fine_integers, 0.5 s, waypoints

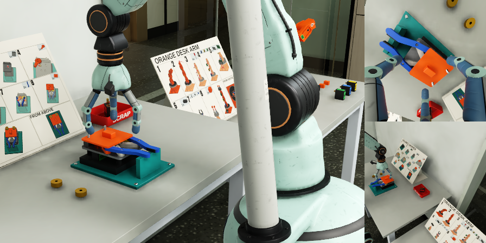R 388 22 961, 0 -1 -100, 99 15 0, 101, tips 0 -61 147, 49 29 147, -50 29 147. Base. Camera -450 970 1443, 52 -78 -35, -83 -56 1
38779,2180,96132,20401,23784,-47,10101,0,-6111,14722,4934,2871,14686,-4967,2861,14664,0,0,0

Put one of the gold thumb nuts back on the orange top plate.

39568,5784,97302,14065,28057,-30,6475,0,-4647,14668,3069,1743,14687,-3099,1748,14664,-2,3,1
